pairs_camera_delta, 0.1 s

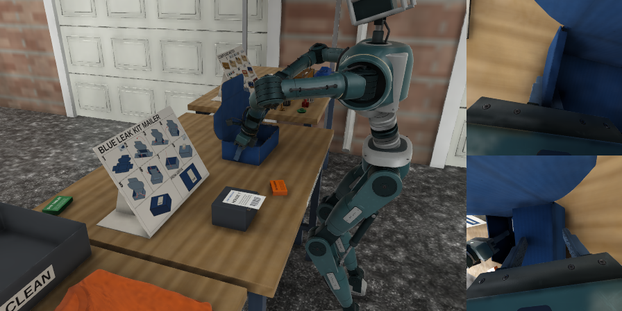R 115 -161 1687, -48 87 12, 22 -1 97, 71. L 19 4 1527, -33 79 52, 41 -38 83, 9. Base. Camera 666, -1 -91 -42

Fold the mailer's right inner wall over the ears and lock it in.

R: position x=-8 y=+14 z=-6 rotation rx=+1.5 ry=+1.1 rz=+0.0 grip=-2 | L: position x=+1 y=+4 z=+4 rotation rx=+0.6 ry=-0.3 rz=+0.7 grip=-1 | base forward=+0 left=+0 turn_left=+0.0
